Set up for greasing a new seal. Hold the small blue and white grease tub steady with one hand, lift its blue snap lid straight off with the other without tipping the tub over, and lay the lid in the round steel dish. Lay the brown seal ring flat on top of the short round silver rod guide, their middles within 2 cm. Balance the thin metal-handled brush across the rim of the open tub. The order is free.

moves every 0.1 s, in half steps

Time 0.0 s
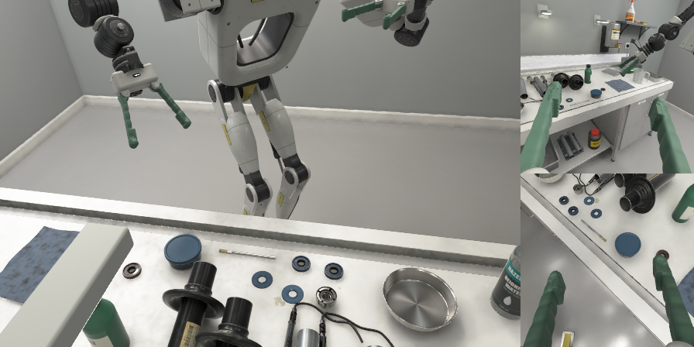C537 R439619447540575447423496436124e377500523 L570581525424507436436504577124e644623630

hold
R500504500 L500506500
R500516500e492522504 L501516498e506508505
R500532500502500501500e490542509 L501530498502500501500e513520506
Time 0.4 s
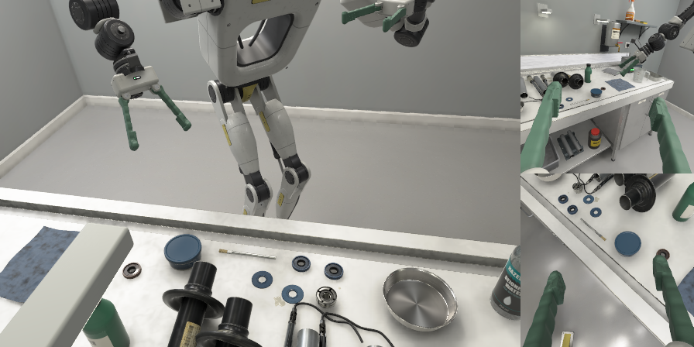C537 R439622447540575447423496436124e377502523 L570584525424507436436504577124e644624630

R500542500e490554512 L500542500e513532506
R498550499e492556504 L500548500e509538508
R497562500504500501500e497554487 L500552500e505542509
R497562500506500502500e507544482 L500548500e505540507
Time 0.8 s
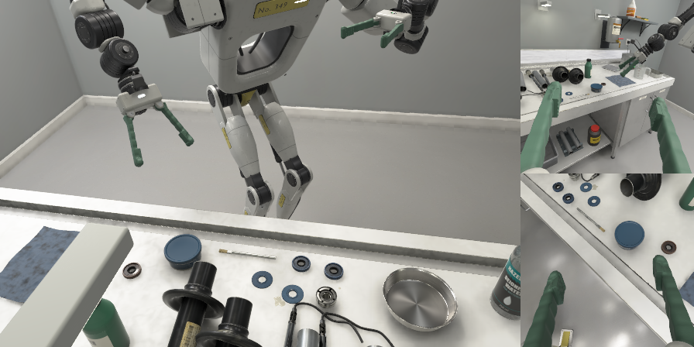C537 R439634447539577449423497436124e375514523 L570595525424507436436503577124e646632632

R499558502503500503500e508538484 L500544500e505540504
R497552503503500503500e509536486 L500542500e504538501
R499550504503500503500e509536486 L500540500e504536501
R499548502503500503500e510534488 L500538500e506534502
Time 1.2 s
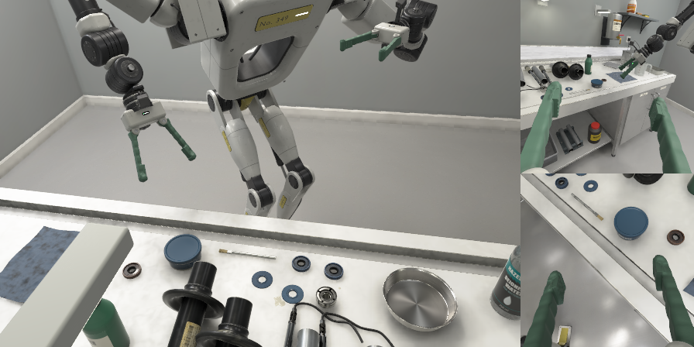C537 R439646447538579451423497436124e377523519 L570604525424507436436504577124e647640633

R499550502503500503500e509536486 L500540500e506536502
R499548502503500503500e507536488 L500540500e504536501
R500546503504500501500e509534489 L500538500e504536501
R499546502504500501500e509534489 L499538502e507532504
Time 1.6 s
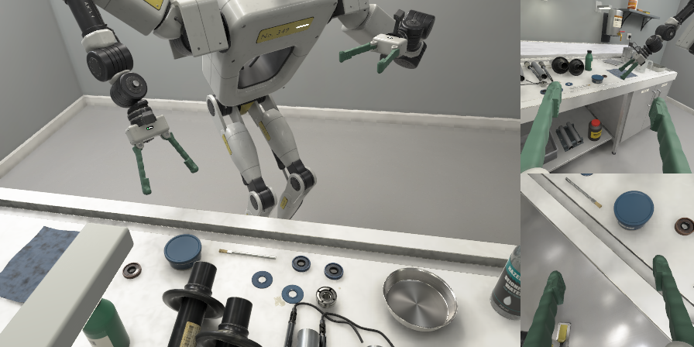C537 R438656448537580453423498436124e379531516 L570612525424507436436504577124e648648634

R499542502503500503500e509532492 L494524501496502499500e542472525
R500530500e513524500 L503462490479500501500e580386538
R500514500e510512503 L531414487470492498500e578330557
Re504504501 L529460496487492494500e547344550
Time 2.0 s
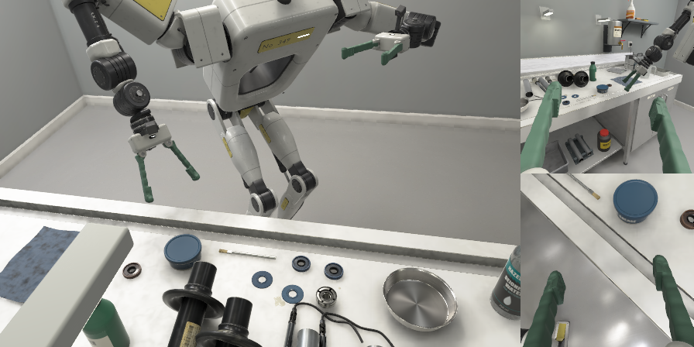C537 R438662448536581454423497436124e381536516 L573605523425501434434515574124e661630640

L492562509518502500500e521410528
L477590512525506505500e505472507
R501504498 L488548505
L500512500504500501500
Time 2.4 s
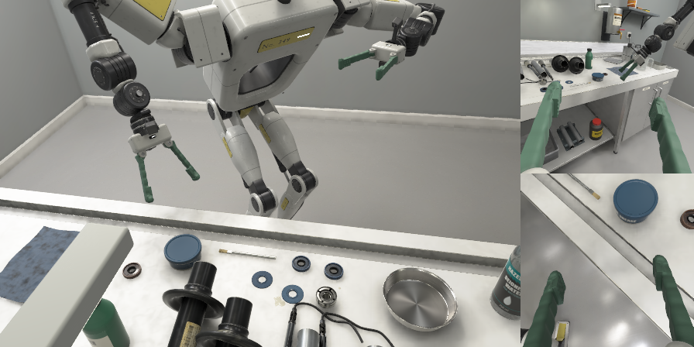C537 R438662448536581454423498436124e381536516 L570617525424507436436505577124e663619643

R502498488 L500506487
R505496473498502499500 L498514465503498497500
R511492446500506497500 L498528436504496495500
R516488425498508496500 L499538413507494495500
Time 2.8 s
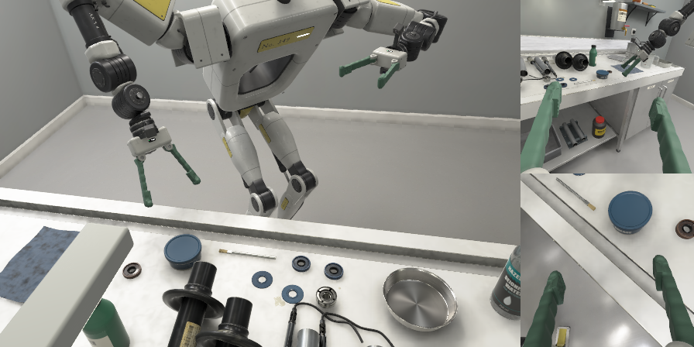C537 R440660439536581453421498438124e382536512 L570621515425510434434504575124e664624635

R518486413498508496500 L498542402508492494500
R516484409495508496500 L498542399508492494500
R516484412495508496500 L498544399508492494500e488526404
R516484415495508496500 L498546399508490494500e485520409
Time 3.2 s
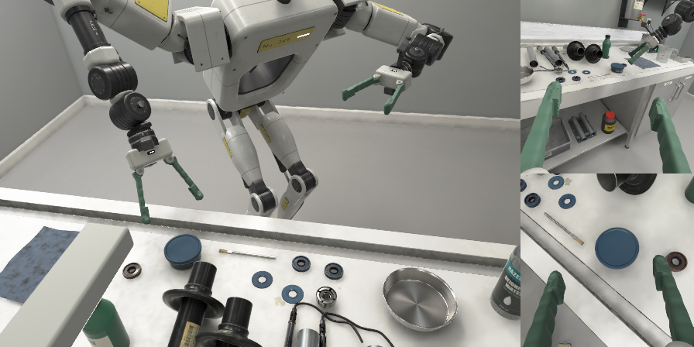C537 R444657420535578449418500443124e383540503 L570630493429517431431503572124e662632613

R515488429497508497500 L498544399508490494500e480518411
R510492451497506497500 L495544400508490494500e475516411
R503494474 L494544401508490494500
R501496490 L493544403508490494500
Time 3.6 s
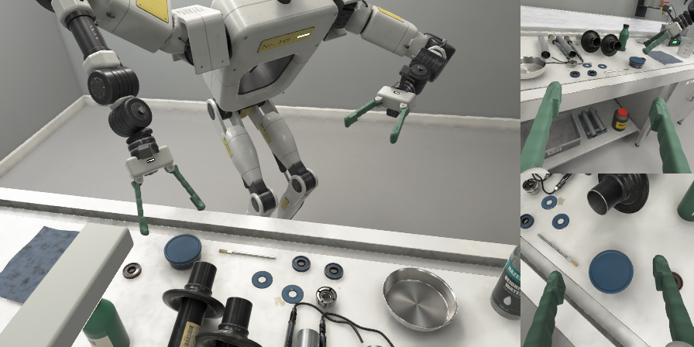C537 R446655411534577447416500446124e385543497 L569640471434523428427501568124e657636594

L491546401509486495500
L491544399509478495500
L487546400509472495500
L485546402511470496500
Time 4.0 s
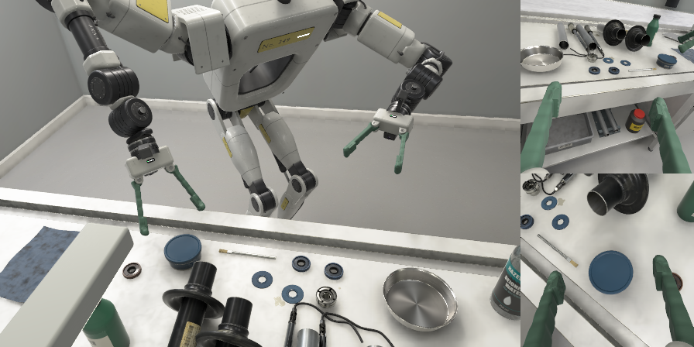C537 R446655411534577446416500446124e385543496 L566650449447531421417499556124e648639576

L483546402511470496500
L481544401511468496500
L480546402511466496500
L479546407511468496500
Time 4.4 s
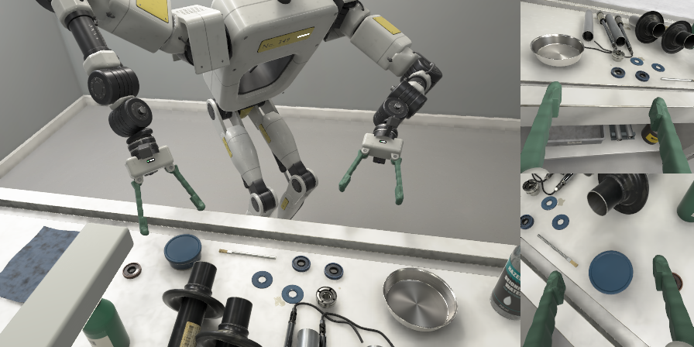C537 R446655411534577446416500446124e385543496 L562660428466539415407497536124e633641559

L483538423509474495500
L489526444505480497500
R502500501 L497514469504486498500
hold
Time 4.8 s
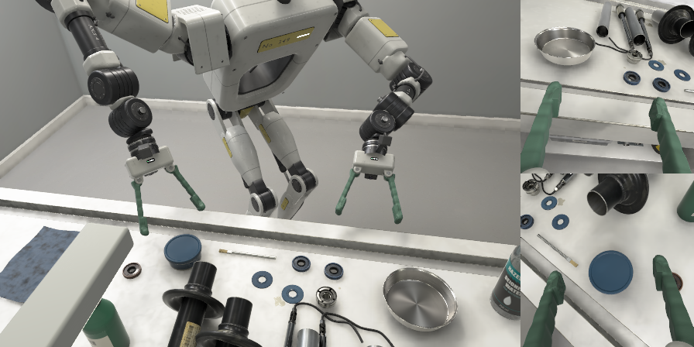C537 R446655411534577446416500446124e385543496 L560665417477544413403498525124e621641549

hold
L500500500
R500500500501500498479
R502508494
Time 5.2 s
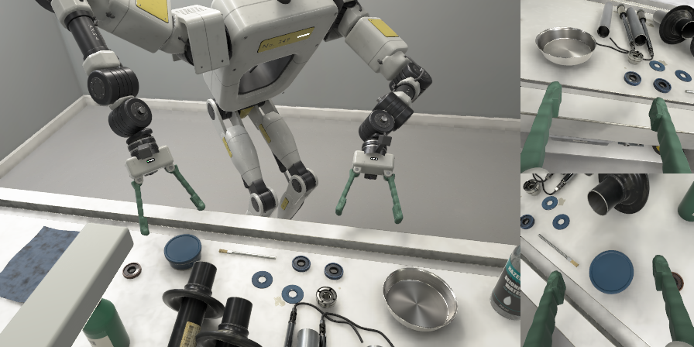C537 R446655411535577447416501446120e385543497 L560665417477544413403498524124e621641548

R507520485500500500500
R514538477
R515552473
R511558478
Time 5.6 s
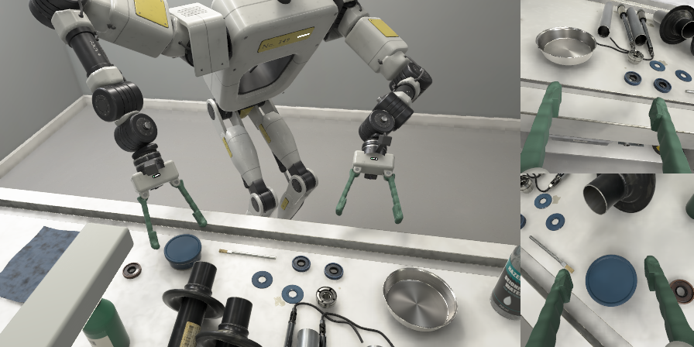C537 R449664406535577447416500446103e384550489 L560665417477544413403498524124e621641548

R506554489 L500500500
R503542497e498532477
R500530500
R500516500
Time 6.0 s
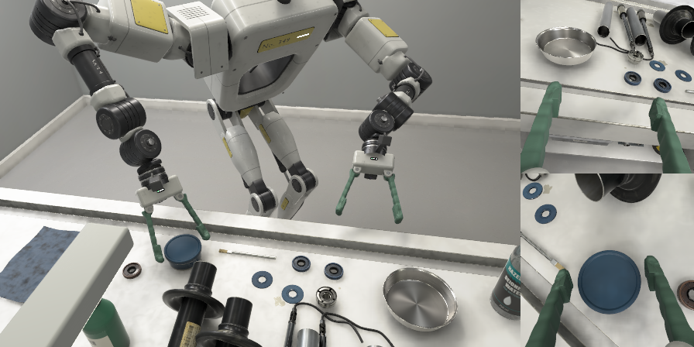C537 R449673405535577447416500446103e384558484 L560665418477544413403498524124e621641548

R501506498
hold
R500500500500500500468
hold
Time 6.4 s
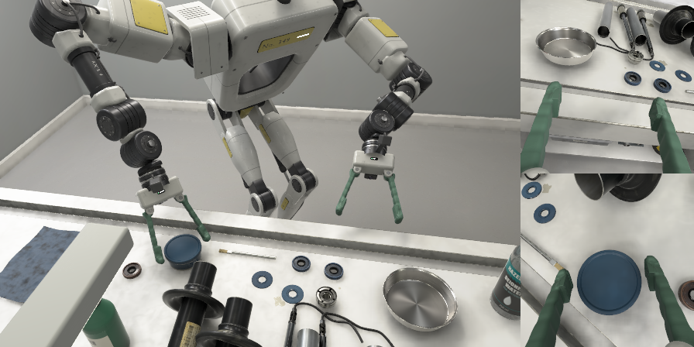C537 R449673405535577447416500446102e383559483 L560665418477543413403498524124e621641548

hold
hold
hold
hold
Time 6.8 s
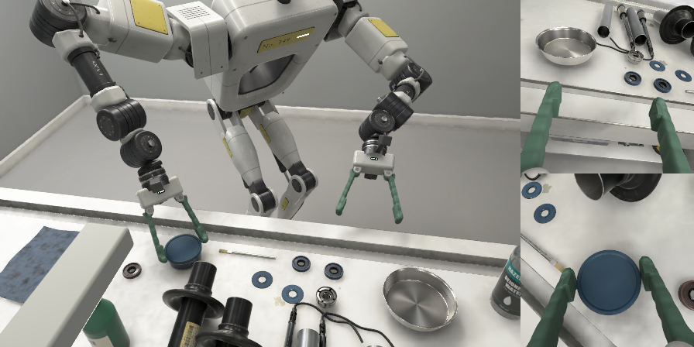C537 R449673405535577447416500446090e383559483 L560665418477544413403498524124e621641548

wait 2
R509480502500498500500
R519464503500496500500
R543466502500492500500
R567482501500488500500
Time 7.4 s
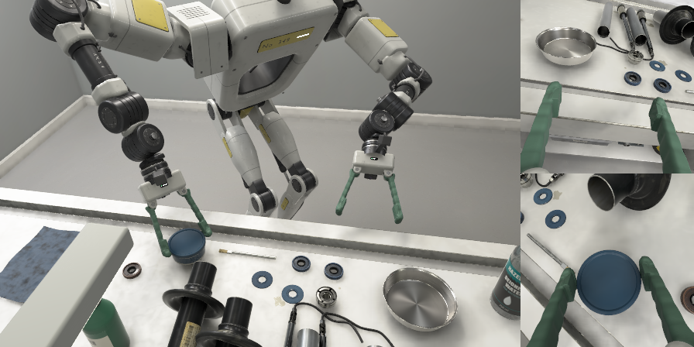C537 R454668405536577448418500443090e385555484 L560665418477543413403498524124e621641548

R579494498500486500500
R581498497500486500500e535506461
R580498494500486500500e543502458
R582496493498484499500e547500459
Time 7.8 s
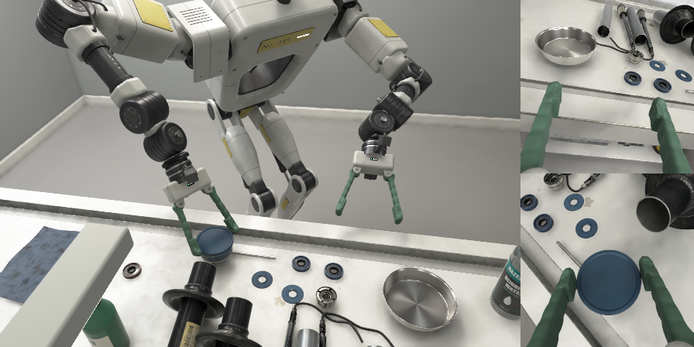C537 R471667405541577452424500435090e393556476 L560665417477544413403498524124e621641548

R581498490498484499500
R580500488501482498500
R581498487501482498500
R581498487498484499500
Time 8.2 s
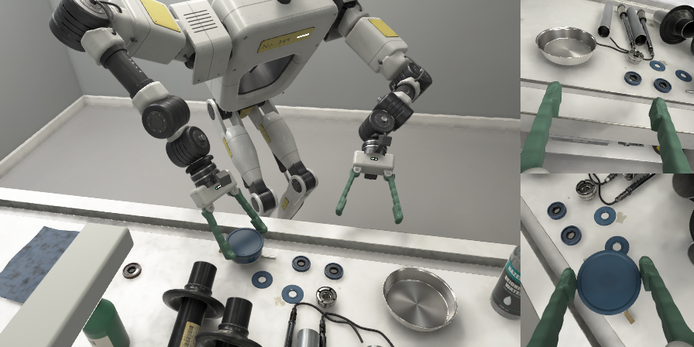C537 R489667402547577458433500426090e405556467 L560665417477544413403498524124e621641548

R581498487498484499500
R581498487500482500500
R580498486500484500500
R581498487498484499500e554512472
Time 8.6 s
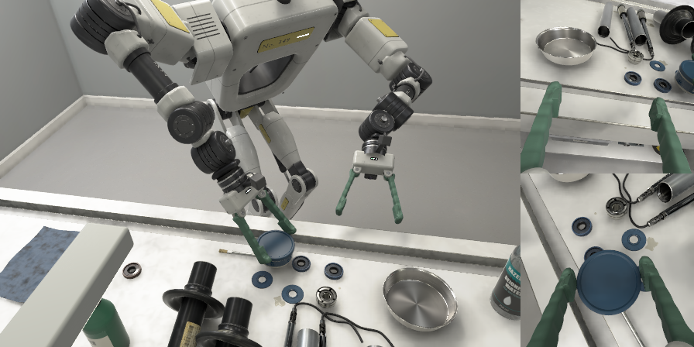C537 R507667400552577464443500418090e420556460 L560665417477544413403498524124e621641548

R581498487498484499500e541528472
R580498486500484500500e536536473
R577498486500484500500e543534473
R580498486498484499500e543532476
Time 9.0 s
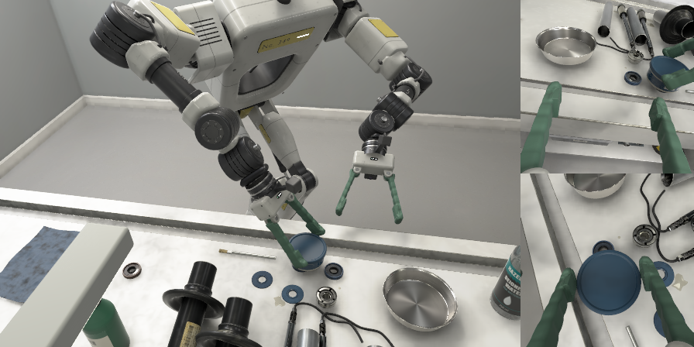C537 R525667397556578471453500412090e430562454 L560665417477544413403498524124e621641548

R581498487498484499500e543538476
R578498487500484500500e543544476
R580498486501482498500e546544479
R578500487500484497500e552544481
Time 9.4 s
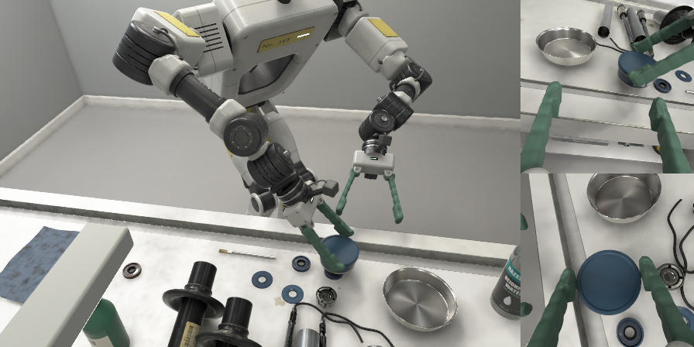C537 R542667394559577479465501406090e440571449 L560665417477543413403498524124e621641548

R573502488498486499500e555544484
R564506488497488500500e551538488
R542516493498492499500
R520526498
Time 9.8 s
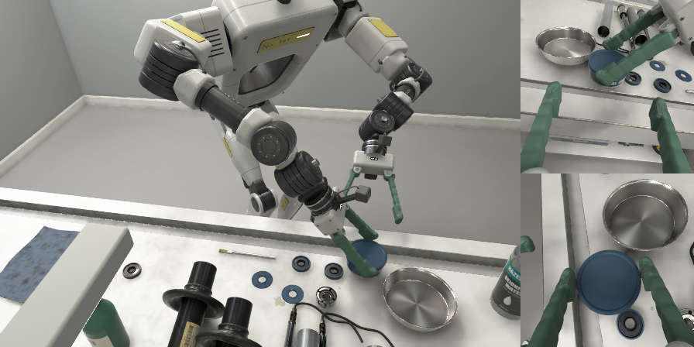C537 R556669392561577484474500403090e451579447 L560665417477544413403498524124e621641548

R505516497
hold
hold
R499500502
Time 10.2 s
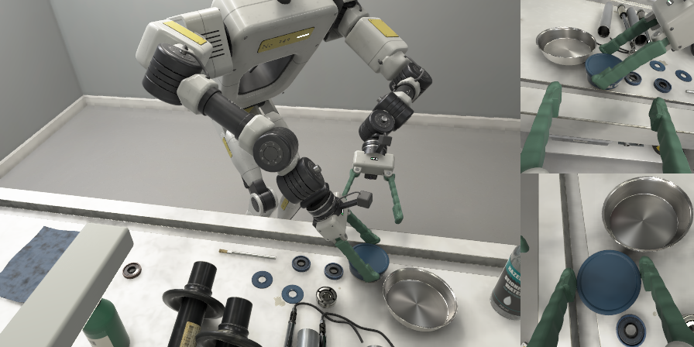C537 R557672391562577484474500403090e452581446 L560665418477544413403498524124e621641548

hold
hold
R500498500
L500502497500500500472
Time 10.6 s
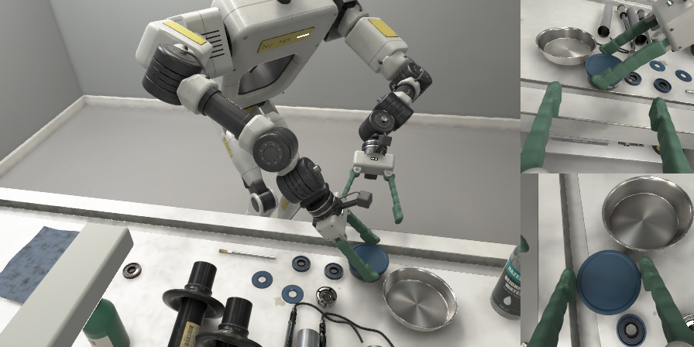C537 R557672392562577483474500403090e452581446 L560665417477544413403498524124e621641548

L497512482
L491524464
L484534448501498498500
L483540439
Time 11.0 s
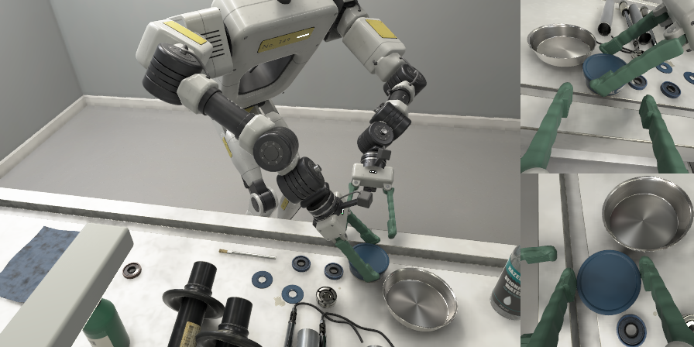C537 R557672392562577483474500403090e452580446 L558671408478544413403498524096e615640544

L483540442503498500500
L487536450503498500500
L489526460
L492520470
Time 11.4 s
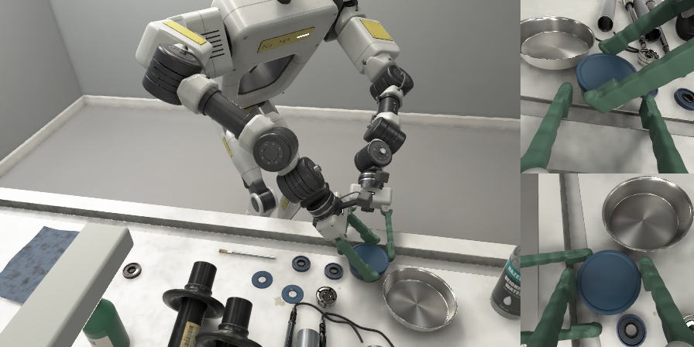C537 R557672392562577483474500403090e452580446 L555678398479545413403498523096e602638537

L494516476
L497520479
L495520481
L497520487502502501467
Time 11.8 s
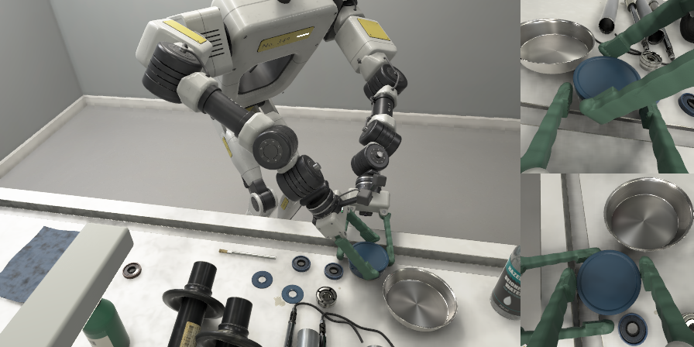C537 R557671392562577483474500403090e452580446 L555678396482545413402500521096e596636534

L499518489502504504500
L498518490
hold
hold
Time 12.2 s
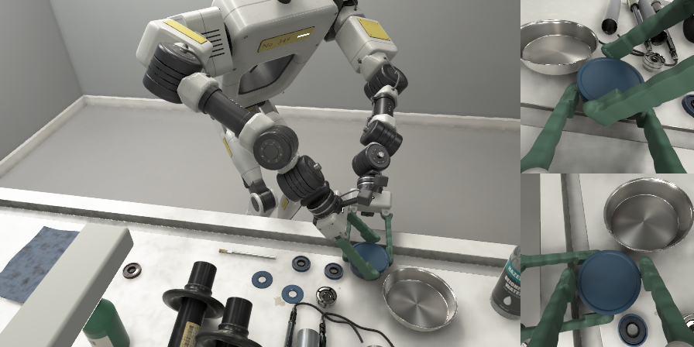C537 R557671392562577483474500403090e452580446 L556678395482545413402500520077e596636534

hold
hold
hold
L490526497
L491532498
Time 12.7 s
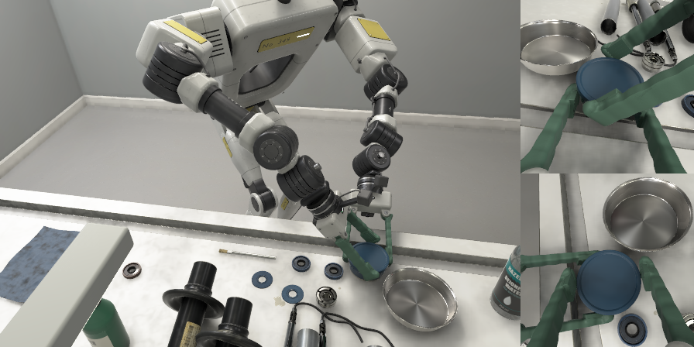C537 R557671392562577483473500404090e452580446 L556678395482545413402500520076e596636534

R500500497 L494540498
R498494496 L496546499
R498490496
R499496494
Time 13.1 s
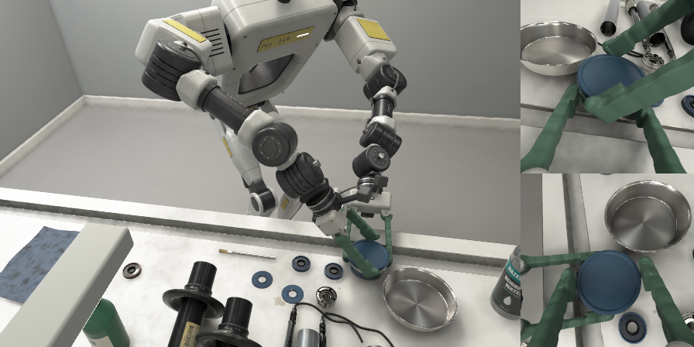C537 R557669392562577483474500403090e452579447 L556678395481543412402500521076e596637535

R501502493
hold
hold
R503488490 L496540499
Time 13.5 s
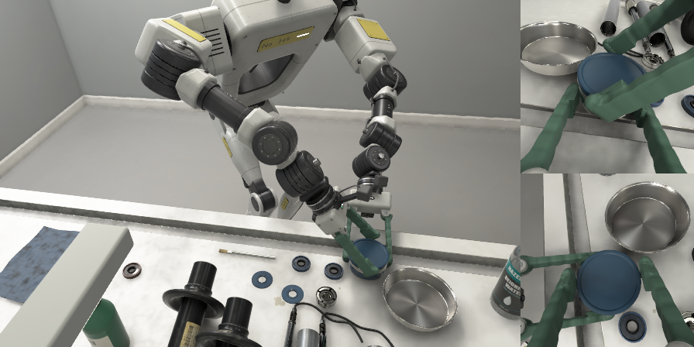C537 R557668392562577483474500403090e452579447 L556678395481543412402500521076e596637535

R508472484500502500500 L497534500
R521472471499508494500 L497528500
R533482457497516487500 L497522500
R533492457496516486500 L497516500
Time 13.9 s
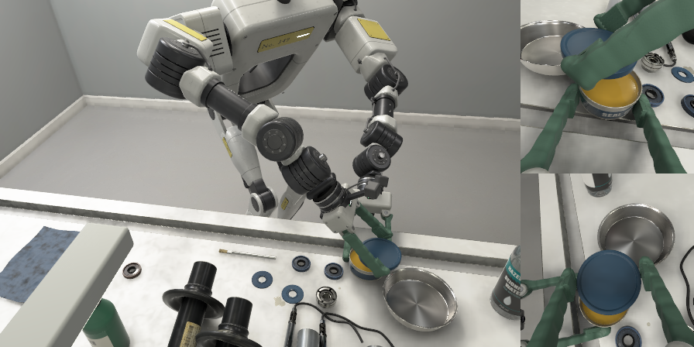C537 R562662386565573478467500406090e454578447 L556678395481544412402500521076e597636534

R525498466496514489500e502526494 L499510502
R513500482
R504502493
R501500498498500499500 L497510500
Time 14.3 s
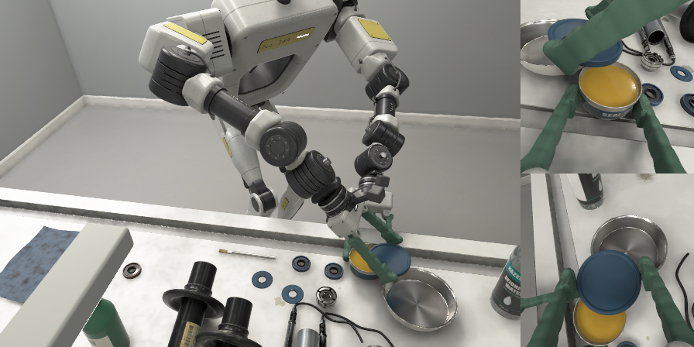C537 R564662383566570474462501407090e455582446 L556678395480545413403499522076e597636534

hold
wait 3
R501500498 L497508500
hold
Re496506499 Le506512499
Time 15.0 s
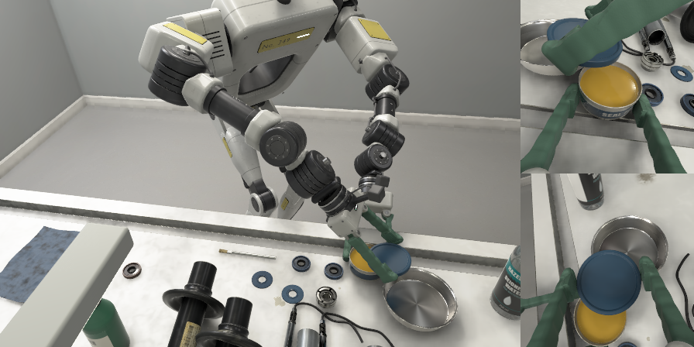C537 R564662383566570473462500407090e455582446 L556678395480545413402499522076e597636534

R498500499e493510499 L497506500e513520497
Re493512499 Le515524497
Re493512499 Le515524497
Re494514498 Le517528496
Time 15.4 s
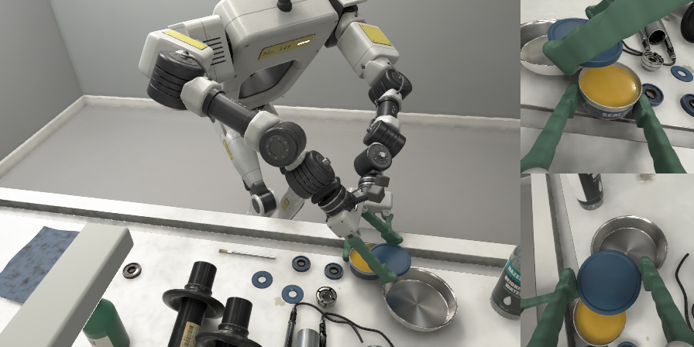C537 R564662383566570473462500407090e453584446 L556678395480545413402499522076e600640534

Re493516499 Le518530494
Re493516499 Le518530494
Re494516498 Le516530493
Re494516498 Le514530493
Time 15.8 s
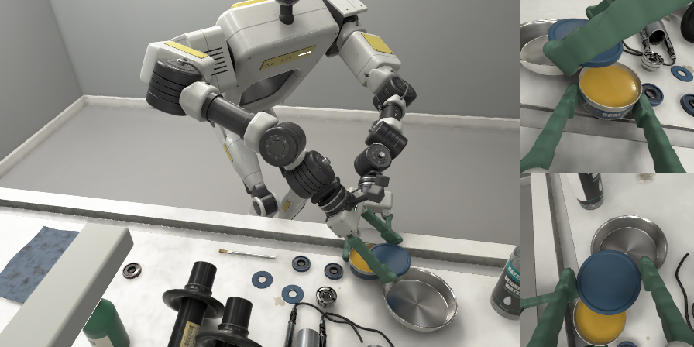C537 R564662383566570473462500407090e452588446 L556678395480545413402499522076e604646532

Re496516499 L497508500e512528495
R500502500e497514497 Le509524495
R501504498e498512499 Le507520495
Re498510499 L498510499
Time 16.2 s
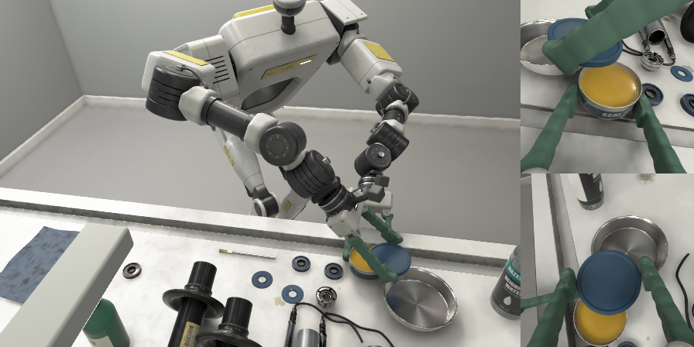C537 R564662383566570473462500407090e451591445 L556678395480545413402499522076e607651530

hold
hold
hold
hold
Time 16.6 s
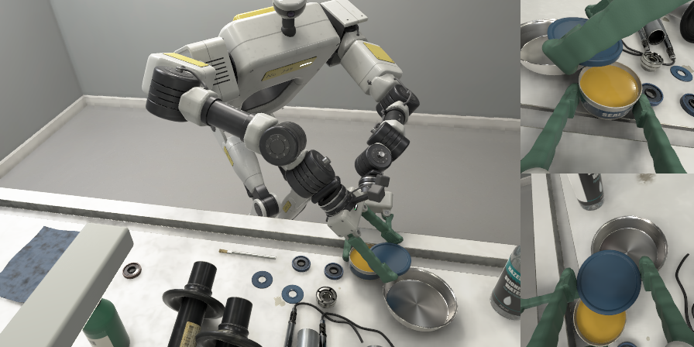C537 R564662383566570473462500407090e451591445 L556678395480545413402499522076e607651530

R510504485498506496500
R521504468496510492500
R535506451492516488500
R544506441488520483500e530542489
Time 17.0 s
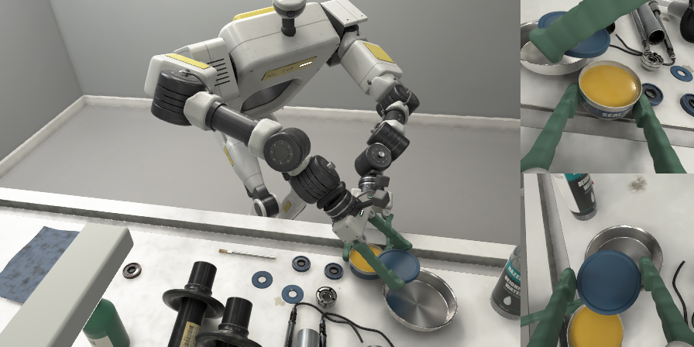C537 R569662377568566467456500410090e454594444 L556678395480545413402499522076e607651530

R543510442490520484500e528562485
R532518452492518485500e520578483
R518534468495512491500e506572489
R504546485e499550494
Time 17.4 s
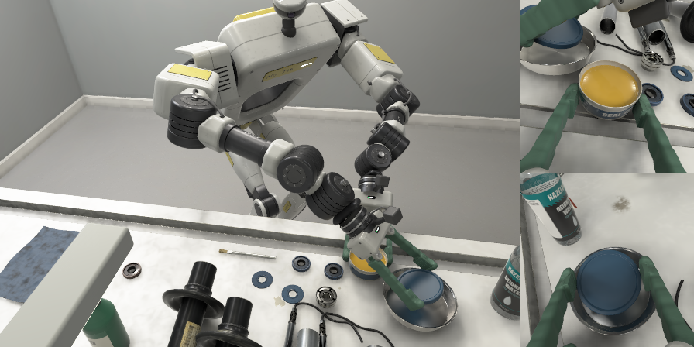C537 R576666367569557455445500416090e459608442 L556678395480545413402499522076e607651530

R500544497e501532496
R500534500
R501516498
R500508500500500500510
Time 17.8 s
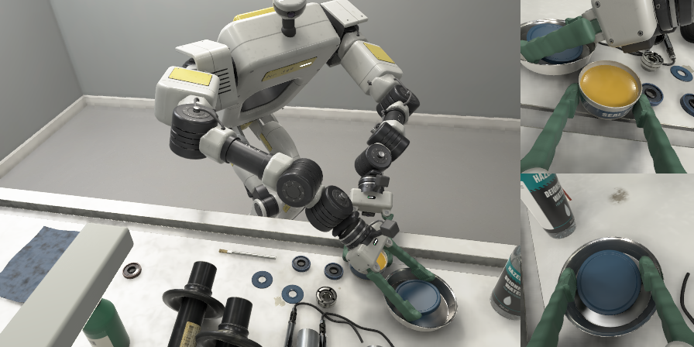C537 R576673367569556454445500416090e459613441 L556678395480545413402499522076e607651530

R500504500500500500506
hold
R501502498
hold
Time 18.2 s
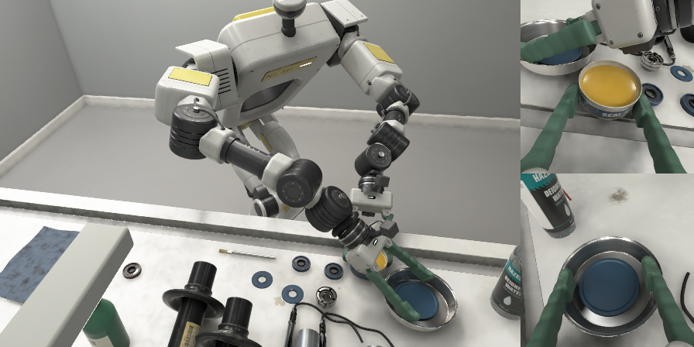C537 R576673367569556454445500417096e459613441 L556678395480545413402499522076e607651530

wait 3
R501502498
R503504497
hold
hold
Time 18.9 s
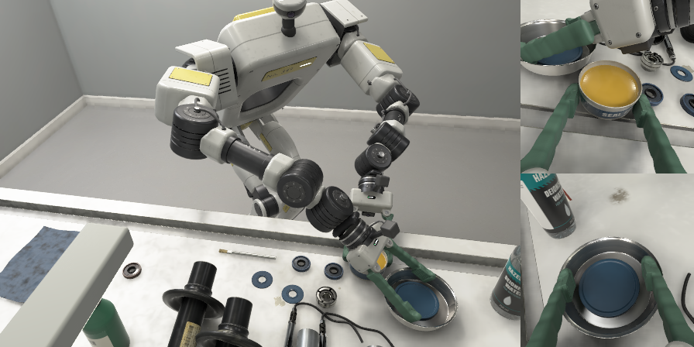C537 R576673367569556454445500416096e459613441 L556678395480545413402499522076e607651530

R498484499
R496466502502500501500e494484501
R491456511502496504500
R481462523504492508500
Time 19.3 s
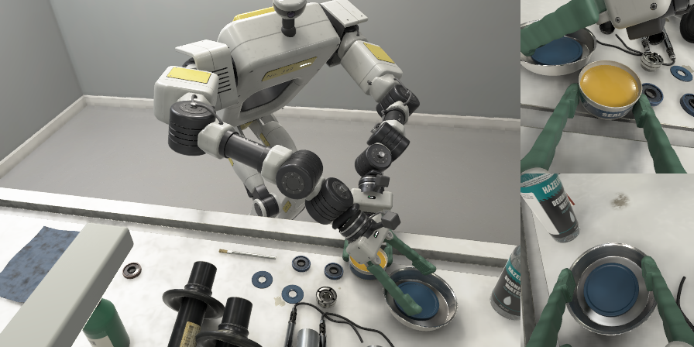C537 R575667368569557456446500416096e458610441 L556678395480545413402499522076e607651530

R465476542505484512500
R454492561510478516500
R450502570510474519500e458470504
R450502570510474519500e459472505
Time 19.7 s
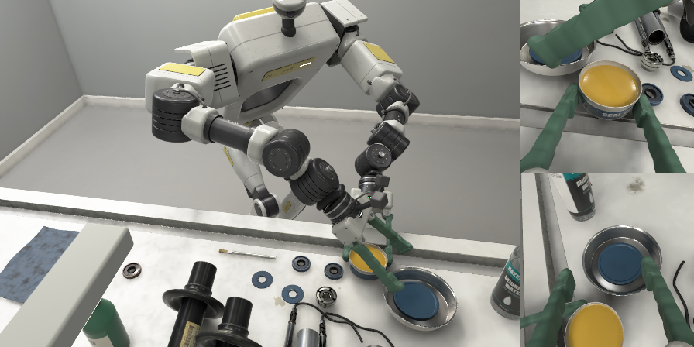C537 R566664380568566469459499409096e449602442 L556678395480545413402499522076e607651530

R452506564510476519500e471476507
R457514555509478518500
R473530535507484511500
R490546515
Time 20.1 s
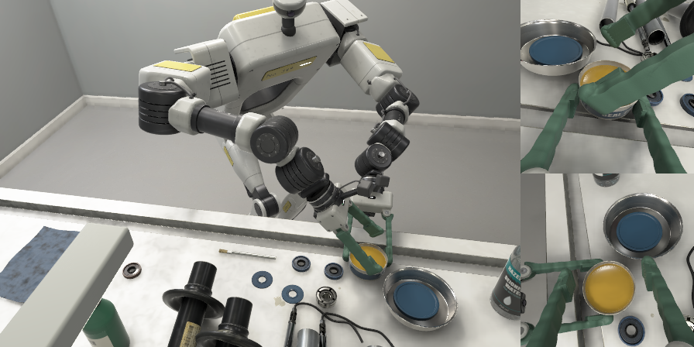C537 R557666392564575482473499404096e443599443 L556678395480545413402499522076e607651530

R497546503
R500532500
R498516499
hold
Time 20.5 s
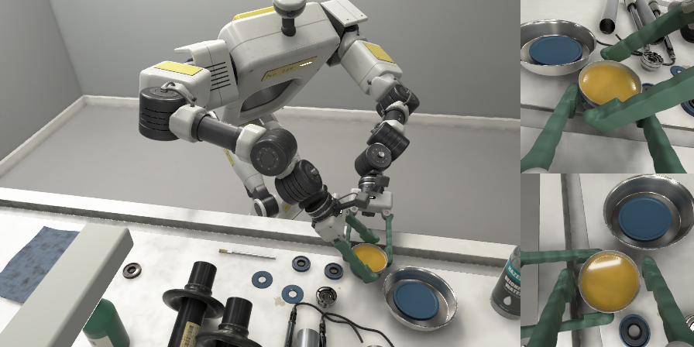C537 R557673392563575483474500403096e443602443 L556678395480545413402499522076e607651530

hold
R501502498500500500473
hold
hold
hold
